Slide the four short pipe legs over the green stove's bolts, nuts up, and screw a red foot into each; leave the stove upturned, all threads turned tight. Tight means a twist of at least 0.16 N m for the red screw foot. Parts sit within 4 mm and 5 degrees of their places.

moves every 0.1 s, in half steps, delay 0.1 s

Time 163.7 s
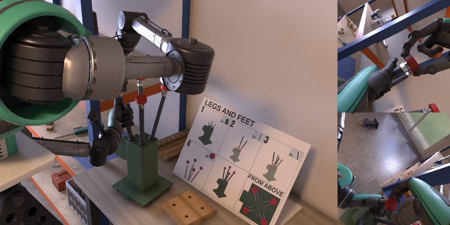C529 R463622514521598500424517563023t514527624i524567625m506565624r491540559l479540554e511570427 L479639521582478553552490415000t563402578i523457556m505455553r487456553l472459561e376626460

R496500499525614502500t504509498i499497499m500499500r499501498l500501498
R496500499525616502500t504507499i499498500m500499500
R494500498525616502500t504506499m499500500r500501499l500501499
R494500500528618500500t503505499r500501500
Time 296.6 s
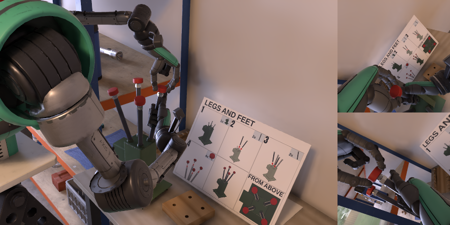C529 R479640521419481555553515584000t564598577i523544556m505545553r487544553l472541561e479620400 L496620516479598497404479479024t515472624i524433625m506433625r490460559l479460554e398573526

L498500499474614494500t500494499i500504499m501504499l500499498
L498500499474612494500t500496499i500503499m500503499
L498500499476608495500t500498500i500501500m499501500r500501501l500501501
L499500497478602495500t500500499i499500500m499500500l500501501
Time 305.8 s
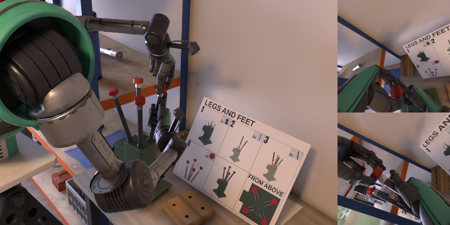C529 R479640521419481555553515584000t564598577i523544556m505545553r487544553l472541561e479620400 L496620516482598496480492402028t515475624i524432626m506433625r491460566l478461559e416571514

L496498500493542501500t502480494i498511497m500510496r499500498l501500499
L496500500484586498500t503466487i497517494m500516493r500500497l501500497
L496498500476610495500t503464485i498519493m499517492r500500497e421500557
L496498499474616496500t500467486i498520493m499516493r500500497l501500497
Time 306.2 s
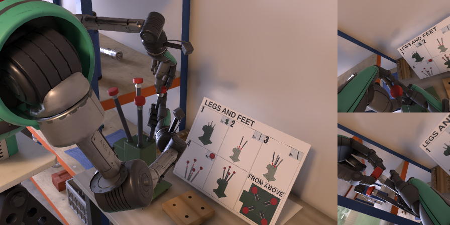C529 R479640521419481555553515583000t564598577i523544556m505545553r487544553l472541561e479620400 L496621516480598496438485423022t520471623i523433625m506435624r490460563l479461557e407571521

L499500497474618496500t498471488i498519494m500514494r500500497
Rl500500498 L500500496474618494500t494476491i498516495m501511496r500500497l500500498
L499498493474616494500t491482494i499514496m501508497r500500497l500500498
L498498495474614494500t490488496i500511497m501505498l500500498
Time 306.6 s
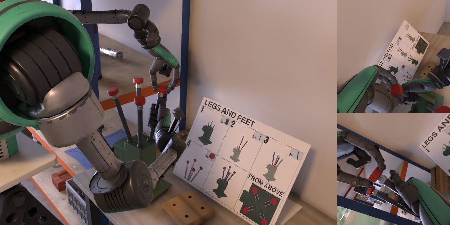C529 R479640521419481556554515583000t564598577i523544557m505545553r487544553l472541561e479620399 L496620516479598497402479493022t522470623i523431625m505436624r490460559l479461554e398573526

L500500496474614494500t489494498i500508498m501502499r500499497l500499498
L499500497474614494500t492497499i500505499r500499498
Rr500501497 L499500497476602495500t498498500i499501500m500502500r499500500l501500500
L499500497480586496500t505499500i499499500m500501500r500501502l500501501
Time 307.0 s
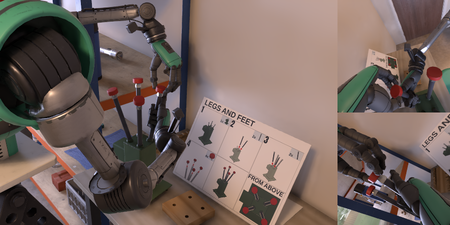C529 R479640521419481556554515583000t564598577i523544557m505545553r487544553l472541560e479620399 L496621516480598497424487564025t517473624i524432625m505434625r490459557l479460552e407574520

L498500499484574498500t505499500i500498500m499500500
L497498497488558497500t502500500i500498500m500499500
L497498497494532498500t500501499i500497500m500498499
Lt500503499i500497500m500497499
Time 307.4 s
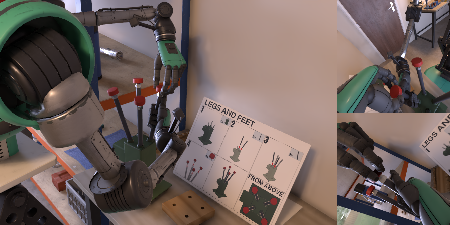C529 R479640521419481555553515583000t564598577i523544556m505545553r487544553l472541560e479620399 L496621516481598496454495589027t522473624i524430625m504433625r491460559l478461553e419570512

Lt500503499i500499500
Lt499503500r500500501l501500501
L499500502502498501500t496502501i500501500m501499501r500500503l501500503
L500500500506478502500t495502501m502499501r500500503
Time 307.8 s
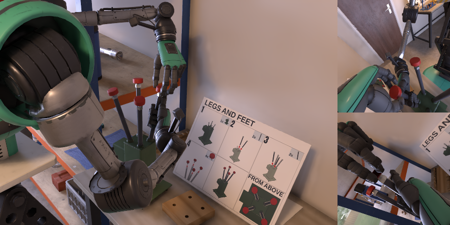C529 R479640521419481555553515583000t564598577i523544556m505545553r487544553l472541560e479620400 L496621516481598496455494589033t520477623i524428625m504430624r491460560l479461554e421569510

L497500501509452504500t495501501m502499501r499499503l500501503e435522554
L496498500512436503500m501499500r499499504l500500502
L496498500514424502500l500500502
L498498499518408503500t499500500r500500502l500500502
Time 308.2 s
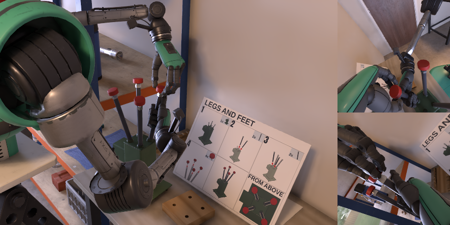C529 R479640521419481555553515583000t564598577i523544556m505545553r487544553l472541560e479620399 L496620516480598497425486564035t516478624i524428625m506428625r490459565l479461558e407573520

L498500499520394504500
L500500496523388503500r500500501l500500501e452502524
L500498496523386503500
L499498497523384503500
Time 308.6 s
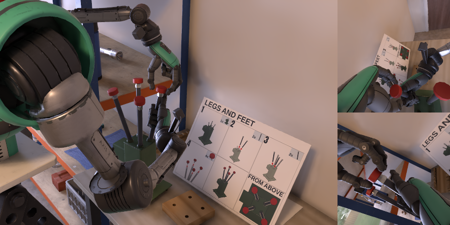C529 R479640521419481555553515583000t564598577i523544556m505545553r487544553l472541560e479620400 L495621516480598496402479493035t515478624i524428625m506428625r490460566l479461559e397573526

L500498500524382505500t500496500i500504500m500503500
L500500500524382505500t500495500i500505500m500504500
L501498498522396505500i500505500m500504500
L500498500514442503500t500495499i499502499m500502499r500500499
